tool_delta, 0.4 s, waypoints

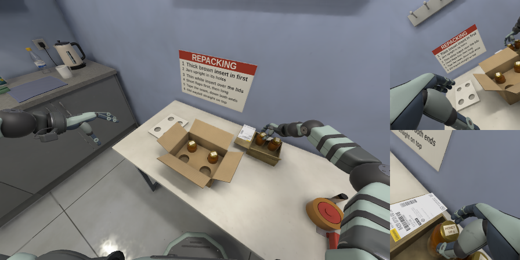R 402 565 507, -33 94 11, 31 0 95, 51, tips 13 8 105, 20 71 105, 6 72 106, -8 34 55. L -322 347 328, 42 90 9, -36 25 -90, 81, tips 13 10 103, 18 -89 104, 3 -89 105, -11 -90 102. Base. Head 2 46. Camera 647, 0 72 69, 100 0 0

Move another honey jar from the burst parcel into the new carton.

R501500500500500500489t500505500i500494500m500493500r500500499 L500500500 B500500500 E500500
